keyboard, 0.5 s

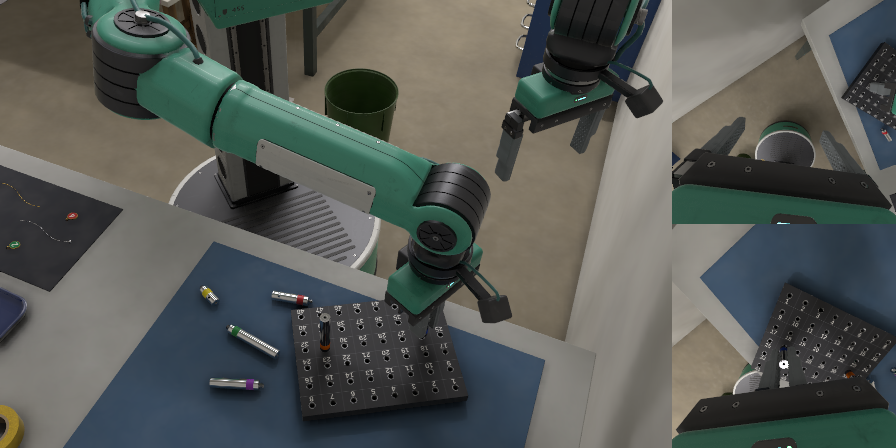R 120 679 438, 0 100 0, -74 0 -67, 12. L 271 550 605, 0 100 0, -90 0 -44, 110. Camera 729, 1 75 66, 100 -1 0

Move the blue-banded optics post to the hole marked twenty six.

R> f6 x12
